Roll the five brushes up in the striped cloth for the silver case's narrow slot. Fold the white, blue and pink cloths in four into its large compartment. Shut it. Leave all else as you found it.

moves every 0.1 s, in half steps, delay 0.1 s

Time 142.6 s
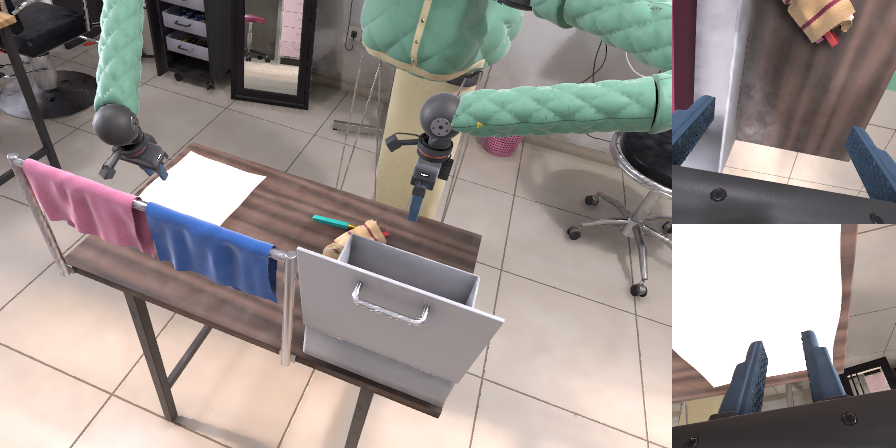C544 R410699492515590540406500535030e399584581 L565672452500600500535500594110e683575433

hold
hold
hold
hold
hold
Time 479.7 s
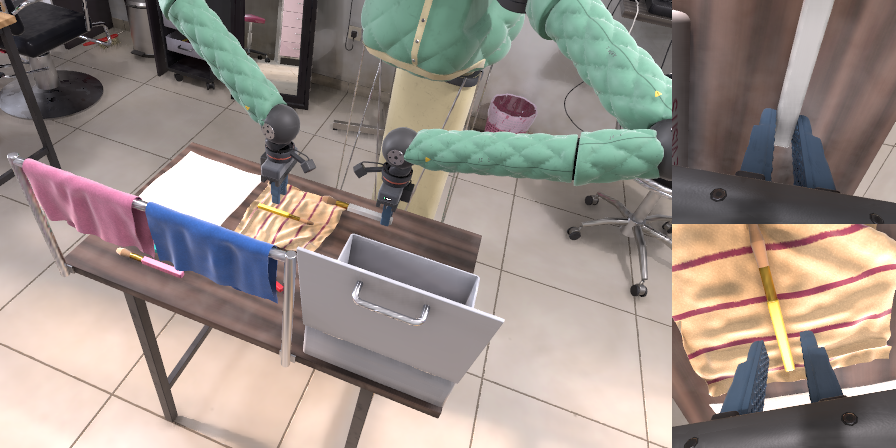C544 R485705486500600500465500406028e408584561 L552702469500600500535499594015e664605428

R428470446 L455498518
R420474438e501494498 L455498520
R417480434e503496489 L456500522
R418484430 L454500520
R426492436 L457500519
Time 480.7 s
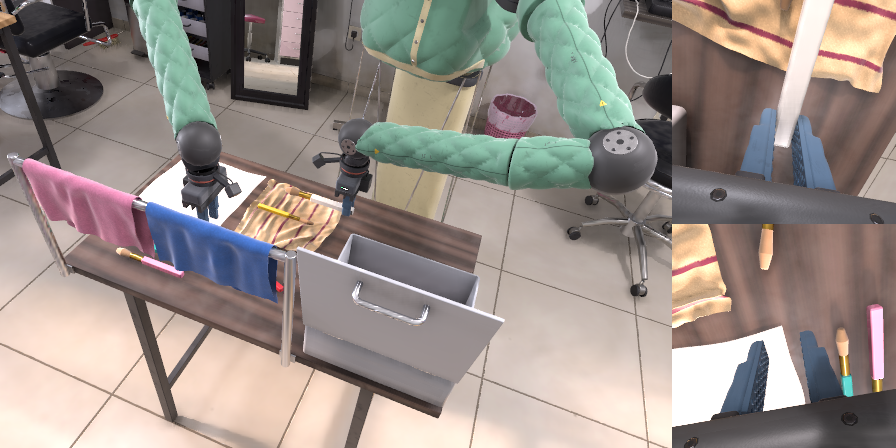C544 R449700454501600501465501406028e410582558 L530705477501600500535499594015e636611423

R447512439e530542457 L461512518
R457512445e532544457 L465512515499500502500
R470516454e534540456 L469514514
R481522466 L472516513
R489528474 L478516512
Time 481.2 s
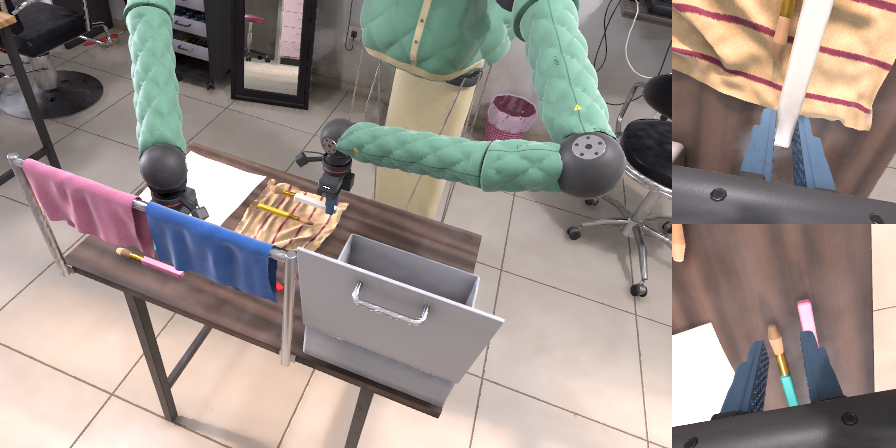C544 R435703438501600501465501406028e416589550 L519708480500600500535500594015e625615423

R491534482 L482512511
R495532487 L485508508
R498524492 L489506507
R500512498
L499498502
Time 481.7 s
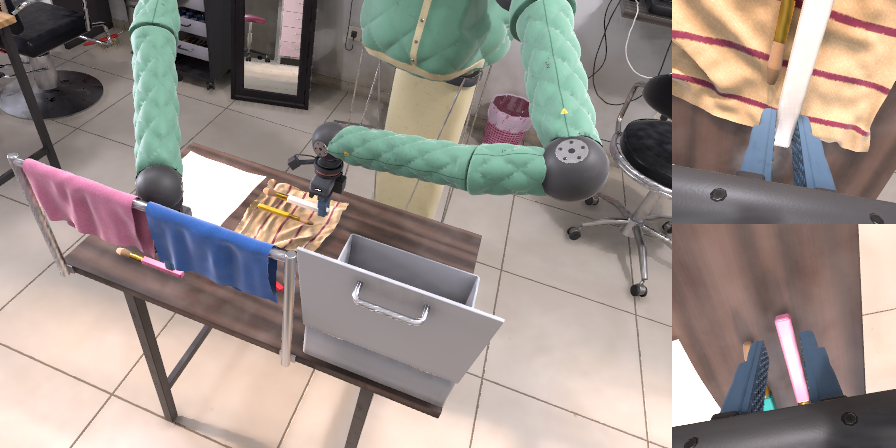C544 R433712432501600501465501406028e420596545 L515712482500600500535500594015e620618424

hold
hold
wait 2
R500506502 L499506504
R500516502 L501514504
R502524501e522530480 L501522504
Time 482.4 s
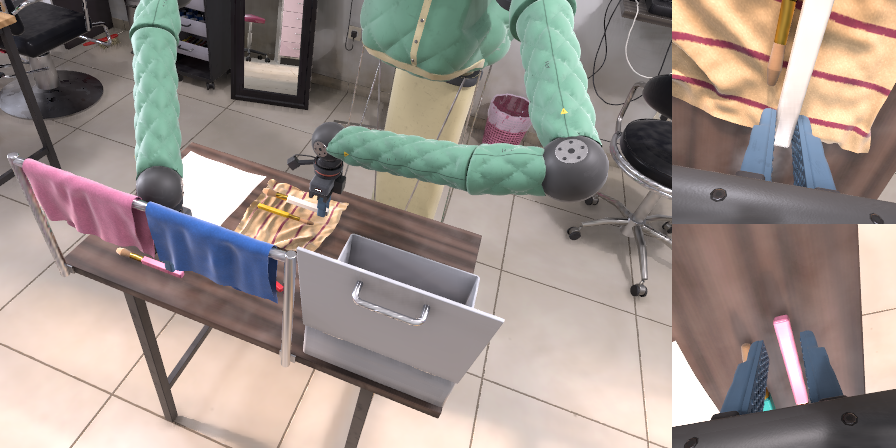C544 R433712432500600500465500406028e421597544 L515712482500600500535500594015e619618425

R502526501 L500524502
R502526501 L501524504
R500524502 L501520504e489510505
R500516502 L501514504e488504503
R501510504 L500510502
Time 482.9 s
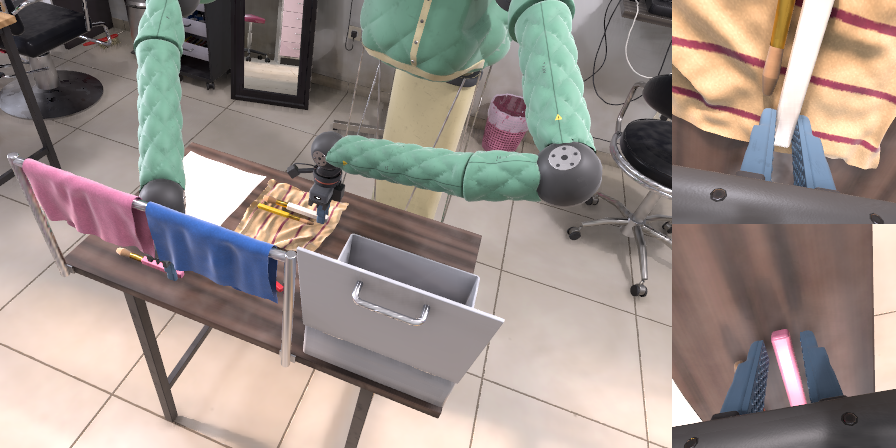C544 R433720431500600500465501406028e423602542 L515719483500600500535500594015e619622426

hold
hold
hold
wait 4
L500498502500500498510
L500498502500500498509
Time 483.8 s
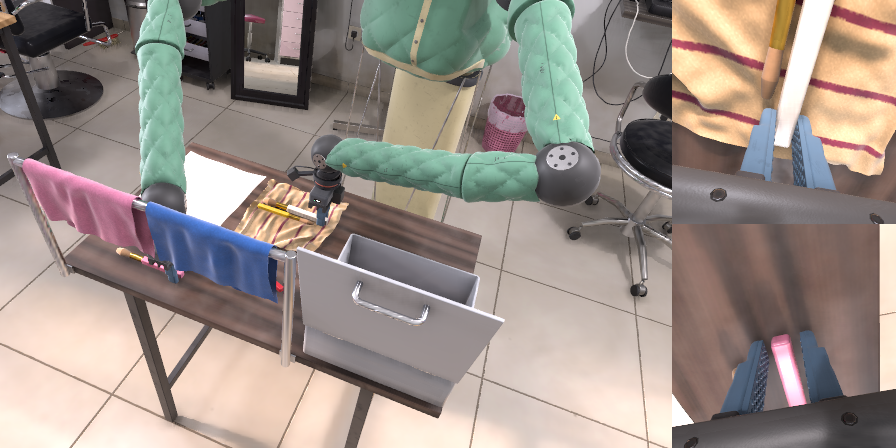C544 R433722432500600500465500406028e423603542 L515720483500600500535500594015e618622426

L500498502500500500500
hold
hold
L499496504
hold
hold
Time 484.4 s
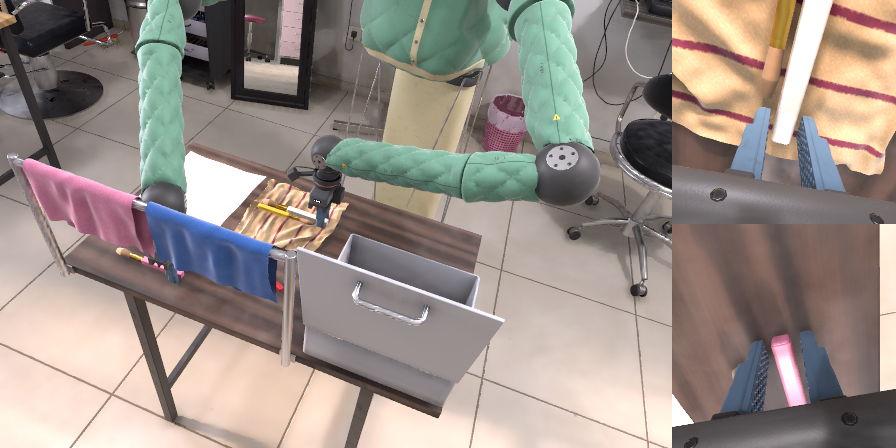C544 R433722432500600500465500406028e423603542 L515720483500600500535500594024e618622426

L500498502
hold
hold
L500498502
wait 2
R499496504498500500494 L500498502
hold
R501496504500500500500
R500496502500500500494
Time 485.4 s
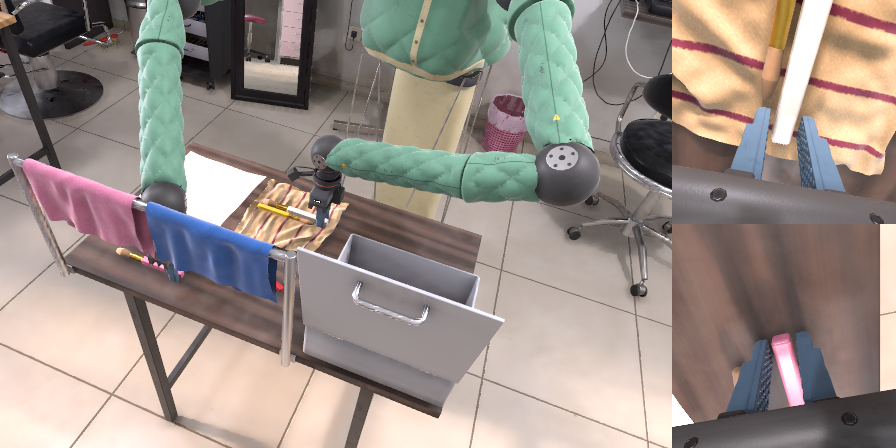C544 R433722432500600500465500406022e423602543 L515720483500600500535500594024e618622426

hold
R500498502500500500494
hold
R501496504
hold
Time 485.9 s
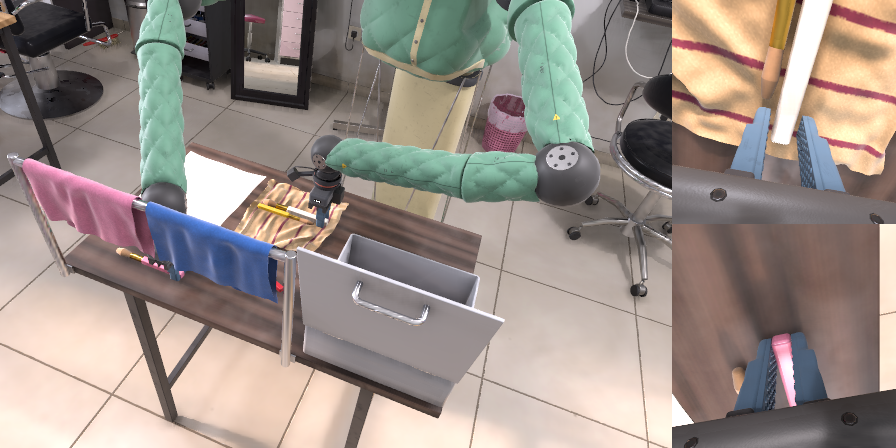C544 R433722432500600500465500406014e423603542 L515720483500600500535500594024e618622426

R499496502500500500495
hold
hold
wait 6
R501484504 L500488502
R501470504 L500478502
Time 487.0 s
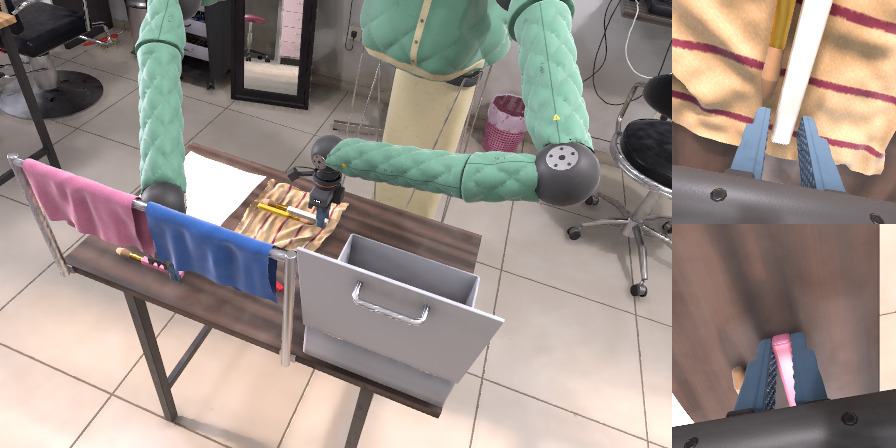C544 R433721432500600500465500406014e423603542 L515720483500600500535500594024e618622426

R500456502 L500468502
R501452504e504484491 L503462503
R506452507e502484493 L503456503
R513454511e500486498 L504454501
R531458525e493486506 L508452498
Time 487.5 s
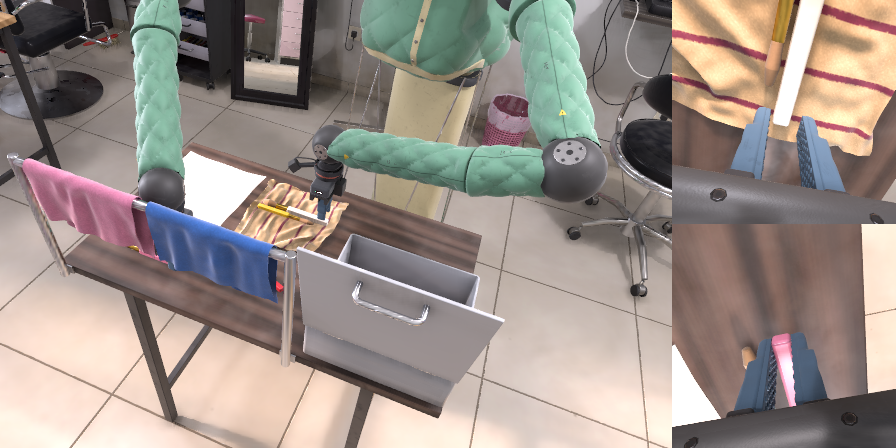C544 R434712432500600500465500406014e420596544 L515712482500600500535500594024e620618424

R551462539e489480513 L512450497
R566468547e490480511 L519450493
R571476550e494484508 L528452489
R570486548e497492505 L536456480
R565494545 L542456477
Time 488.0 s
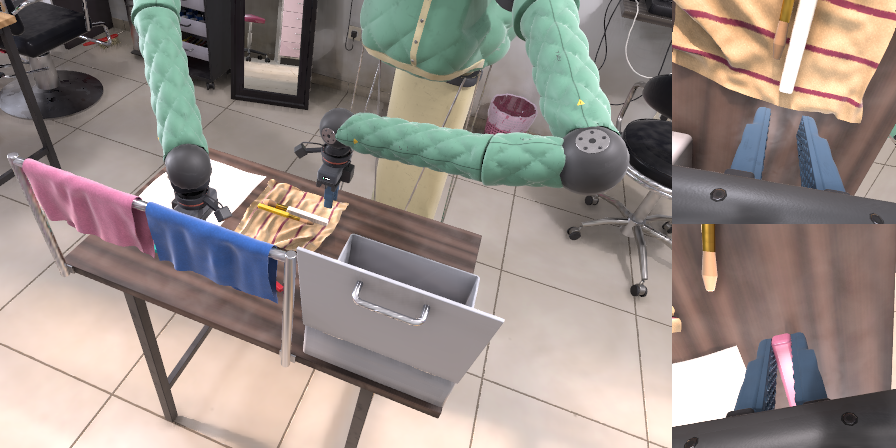C544 R447703441500600500465500406014e416587549 L519700480500600500535500594024e626611422

R564498541 L545458474
R565500543 L546460472
R565498545e504500493 L546462470
R565498545e506498490 L544464470e554470501
R566496541e508506490 L538468472
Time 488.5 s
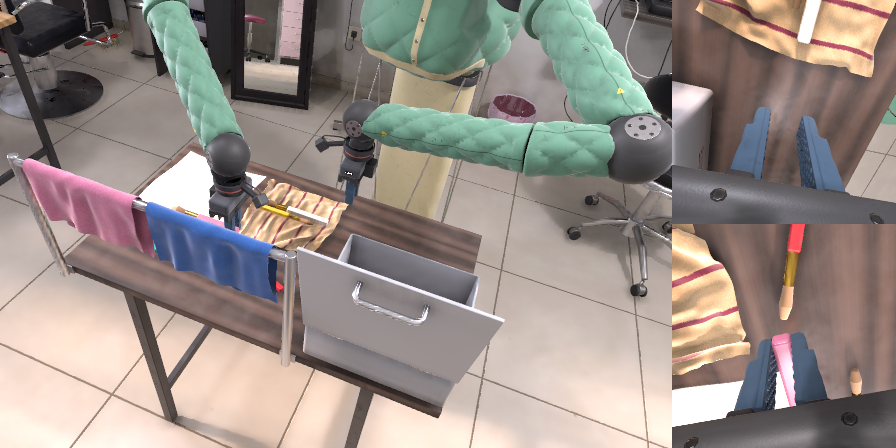C544 R464703453500600500465500406014e414584551 L531690473500600500535500594024e642603422

R569498542e509508487 L534468473
R566502541e511508485 L528474472500504500500
R568502540e512510482 L525476467500508500500
R567498537e512506482 L517474463500510498500
R565500535 L514476457500508498500
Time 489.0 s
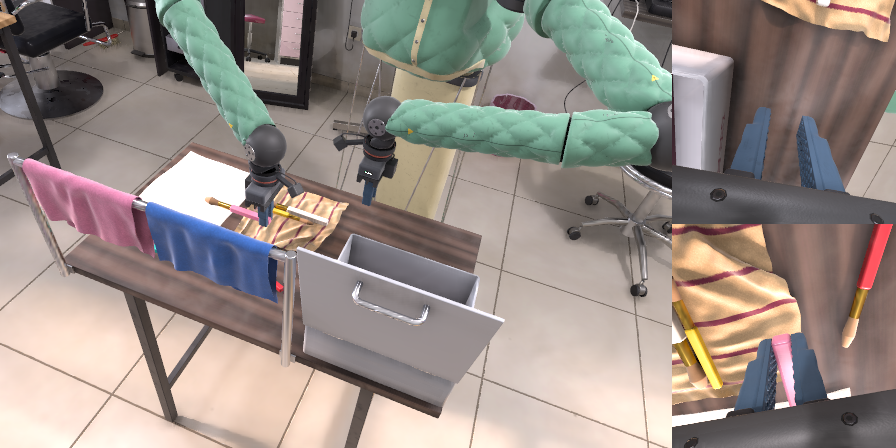C544 R482704463500600500465500406014e416583549 L540683464500600500538500593024e655596424

R564500533 L508478452500508500500
R564500531 L507478449500510500500
R558506526 L505484453500510500500
R553512522e520516474 L502484452498508500500
R546516517 L500488459498506500500
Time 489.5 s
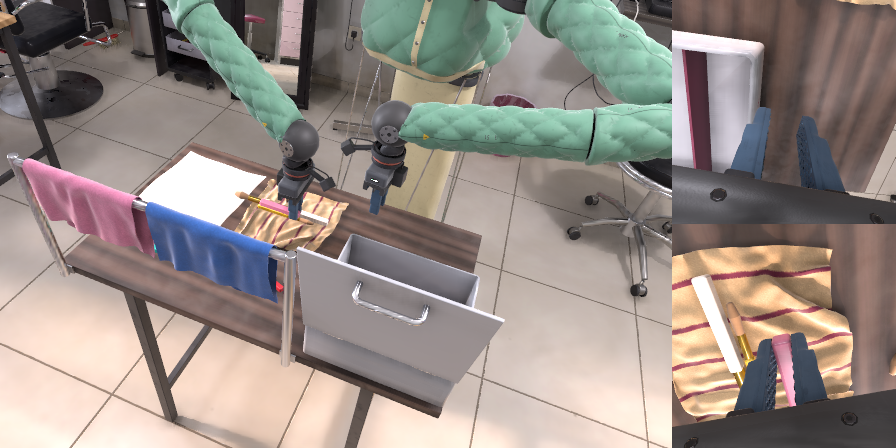C544 R497705470500600500465500406014e419584545 L543678453500600501545499589024e662592425

R541518514 L498490461500506500500
R532518512 L498492469
R527514510 L497490472498504500500
R523512509 L499494480
R518508508 L498496486500502498500
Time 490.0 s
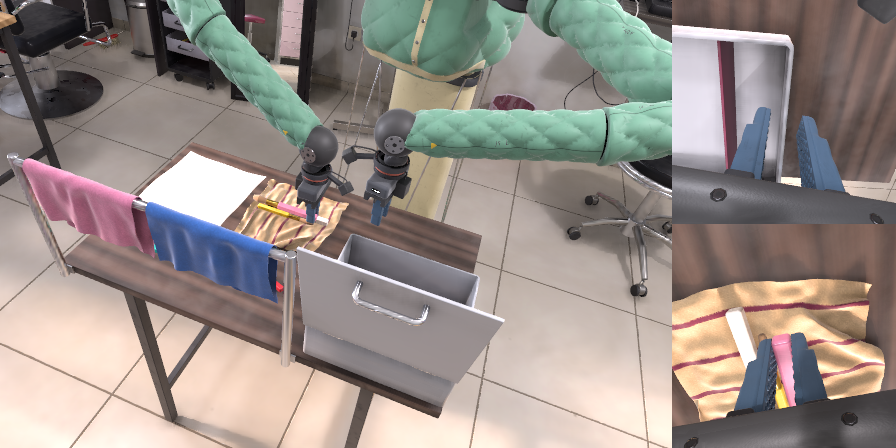C544 R508710474500600500465500406014e423588540 L543676441500600500550500587024e664590426

L499496494
R501500504
R499498502
hold
hold
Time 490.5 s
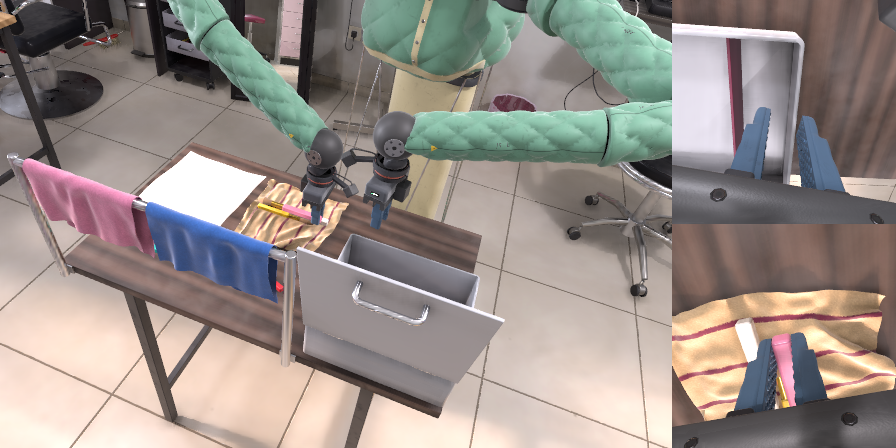C544 R511711474500600500465500406014e424590538 L542676439501600500551499586024e664590425

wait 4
R500506502
R501514504
R501522504
R501524504
R501524504e514520488
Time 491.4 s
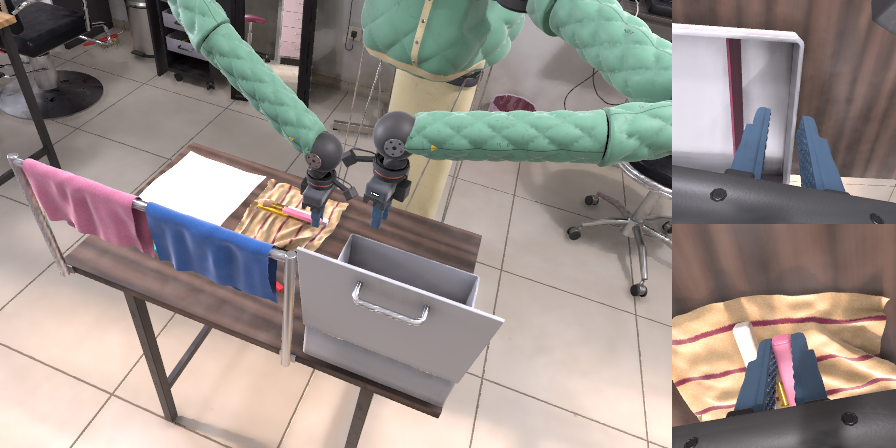C544 R511714474500600500465500406014e425592538 L542676439501600500551500586024e664590425

R501520504
R500514502 L501496504
R500510502
hold
L499496502
